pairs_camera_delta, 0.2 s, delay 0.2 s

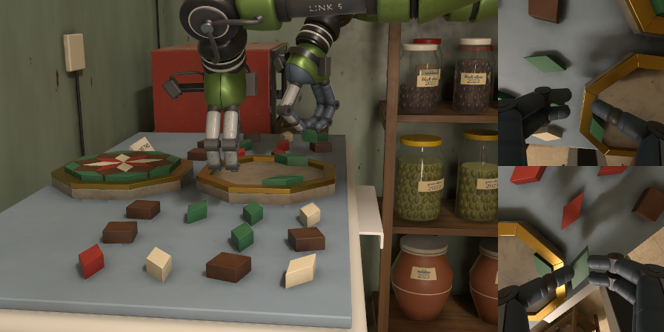R 103 -60 1080, 2 97 24, 74 -18 65, 15, tips 0 -16 129, 12 15 130, -12 15 130. L -29 3 858, 2 97 24, 12 -24 96, 23, tips 0 21 130, 12 -19 131, -12 -20 131. Base. Camera 273, -2 -97 -24

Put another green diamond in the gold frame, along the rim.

R: position x=-58 y=+21 z=-88 rotation rx=-0.6 ry=-17.0 rz=-4.2 grip=-15 thumb thumb_x=+0 thumb_y=+5 thumb_z=-3 index index_x=+0 index_y=-3 index_z=-1 middle middle_x=+0 middle_y=-3 middle_z=-2 | L: position x=-56 y=+6 z=-21 rotation rx=-0.1 ry=-0.7 rz=+0.2 grip=-1 thumb thumb_x=+0 thumb_y=+0 thumb_z=+0 index index_x=+0 index_y=+0 index_z=+0 middle middle_x=+0 middle_y=+0 middle_z=+0 | base forward=+0 left=+0 turn_left=+0.0
